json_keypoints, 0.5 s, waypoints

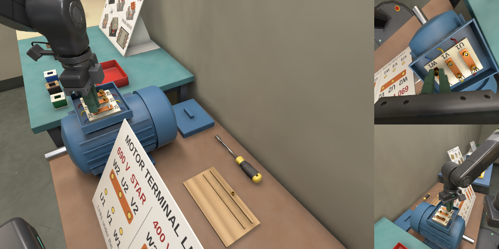R 425 202 259, 0 -1 -100, 71 70 0, 9. Base. Camera 270 -278 629, 52 49 -70, 69 -72 1
{"arm": {"points": [424.7, 202.4, 379.1, 414.5, 191.5, 259.1, 435.3, 212.0, 259.0]}, "base": [0.0, 0.0, 0.000]}

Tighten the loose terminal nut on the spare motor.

{"arm": {"points": [425.3, 202.8, 379.5, 416.5, 206.3, 259.4, 435.1, 198.6, 259.5]}, "base": [-0.1, -0.1, 0.000]}
